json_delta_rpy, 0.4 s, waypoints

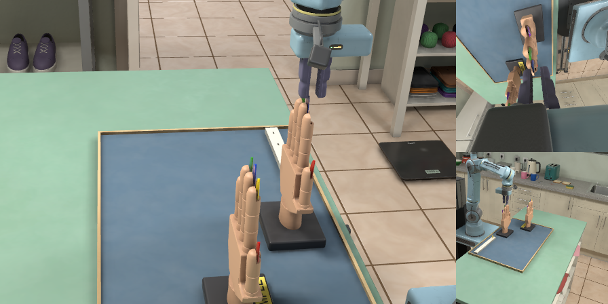R 408 -91 262, 0 1 -100, -100 -3 0, 13. Camera 676 782 688, -15 -85 -51, -99 15 5

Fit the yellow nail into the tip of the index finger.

{"arm": {"position": {"x": -18.6, "y": -10.8, "z": 12.0}, "rotation": {"roll": 0.0, "pitch": 0.0, "yaw": 21.8}}}
